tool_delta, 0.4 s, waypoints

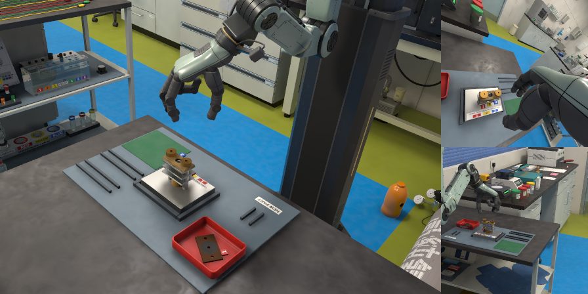R -27 454 809, 0 100 0, -100 0 -9, 61, tips 19 15 149, 31 96 150, 8 95 150, -13 48 80. Base. Camera 641, 4 56 83, 100 -8 0

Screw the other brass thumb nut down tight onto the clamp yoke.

R473463500500500450499t500501500m500499500r500500500 B500500500
